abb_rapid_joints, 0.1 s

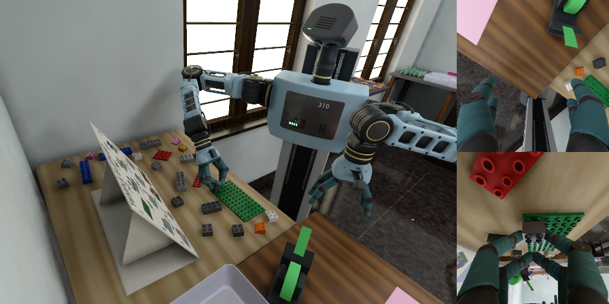R joints 95 97 -113 133 -78 46 50, 365 -224 45, 23 57 -79, -91 41 3, 25, tips 19 -19 131, 19 22 131, -19 5 126, -19 -5 126. L joints 101 45 -83 108 -78 101 -14, 431 150 190, -1 0 -100, 19 -98 0, 112, tips 19 66 131, 19 -66 131, -19 -66 131, -19 66 131. Torso joints 556. Base. Camera 1013 76 624, -78 -33 -53, -43 90 8
T_ROB_R: MoveAbsJ [95.1,96.6,-113.5,133.5,-78.0,45.9,50.4], vmax, fine, tool0;
T_ROB_R: g_MoveTo 24.7;
T_ROB_R: Set_thumb [18.6,-19.0,130.7];
T_ROB_R: Set_index [18.6,21.9,131.2];
T_ROB_R: Set_middle [-18.6,5.1,125.8];
T_ROB_R: Set_ring [-18.6,-5.1,125.8];
T_ROB_L: MoveAbsJ [100.7,44.7,-83.3,108.3,-77.9,101.1,-13.8], vmax, fine, tool0;
T_ROB_L: g_MoveTo 111.7;
T_ROB_L: Set_thumb [18.5,66.1,131.0];
T_ROB_L: Set_index [18.6,-66.1,131.0];
T_ROB_L: Set_middle [-18.6,-66.1,131.0];
T_ROB_L: Set_ring [-18.6,66.1,131.0];
Set_torso [556.3];
Set_base [0.0,0.0,0.0];

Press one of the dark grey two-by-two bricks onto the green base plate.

T_ROB_R: MoveAbsJ [94.8,96.8,-113.7,133.4,-78.5,45.0,50.4], vmax, fine, tool0;
T_ROB_R: g_MoveTo 10.0;
T_ROB_R: Set_thumb [18.6,5.4,120.4];
T_ROB_R: Set_index [18.6,-18.7,107.3];
T_ROB_R: Set_middle [-18.6,-14.3,112.5];
T_ROB_R: Set_ring [-18.6,14.2,112.5];
Set_base [0.0,-0.2,0.0];
